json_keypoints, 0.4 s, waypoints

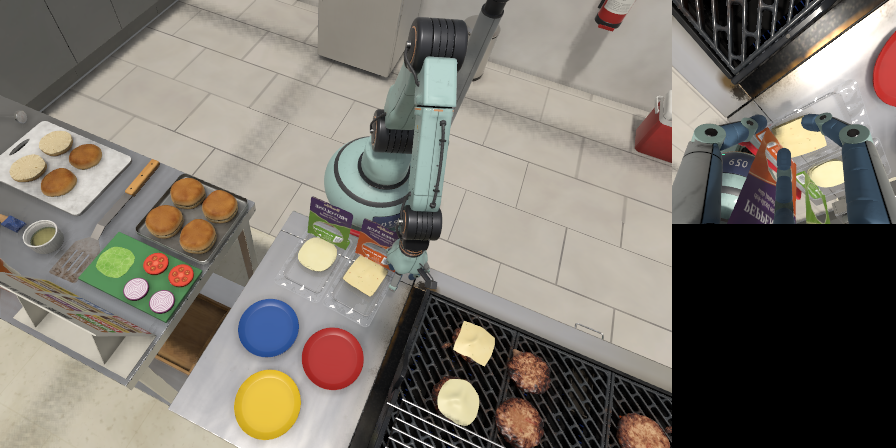R 347 -127 121, 0 0 -100, -35 -94 0, 46, tips 0 -31 146, 27 16 147, -27 15 146. Base. Camera 727 -507 1121, -49 24 -84, 36 93 5
{"arm": {"points": [346.7, -127.0, 241.2, 358.8, -96.0, 121.3, 335.6, -157.4, 121.1], "thumb": [0.0, -30.6, 146.3], "index": [27.0, 15.7, 146.7], "middle": [-26.5, 15.3, 146.5]}, "base": [0.0, 0.0, 0.000]}

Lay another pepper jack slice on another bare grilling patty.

{"arm": {"points": [276.7, -171.9, 240.0, 287.9, -141.5, 119.9, 264.6, -203.0, 120.1], "thumb": [0.0, -30.7, 146.3], "index": [27.2, 15.9, 146.8], "middle": [-26.3, 15.5, 146.6]}, "base": [0.1, 0.0, 0.000]}
